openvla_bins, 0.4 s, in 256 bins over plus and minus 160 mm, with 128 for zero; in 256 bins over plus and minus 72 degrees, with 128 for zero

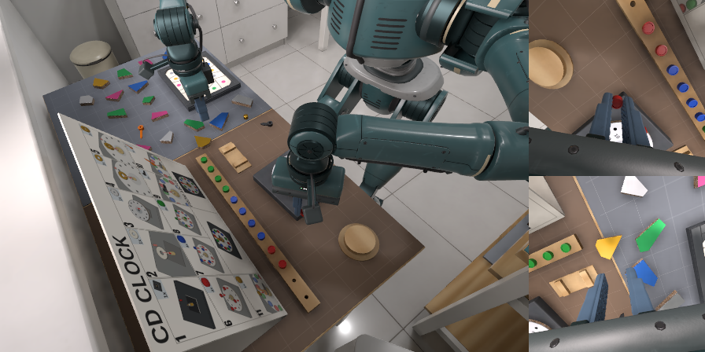R -152 -157 715, 6 58 81, -42 -73 55, 25. L 77 64 561, 6 59 80, -96 -18 20, 14. Base. Camera 1332, -6 -58 -81

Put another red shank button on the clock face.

128 128 128 128 128 128 58 144 69 170 128 128 128 1 128 128 128
